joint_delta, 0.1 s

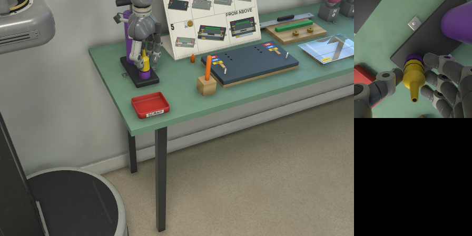R joints -1 43 5 128 -24 11 -16, 454 44 93, 0 0 -100, 78 62 0, 32, tips 0 -27 175, 30 25 178, 0 28 178, -30 25 178. Torso joints 909. Base. Camera 27 -953 792, 37 65 -67, 88 -47 3

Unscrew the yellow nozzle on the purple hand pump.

R505500505500481501477482t500518492i500493497m500489496r500493497 B500500500
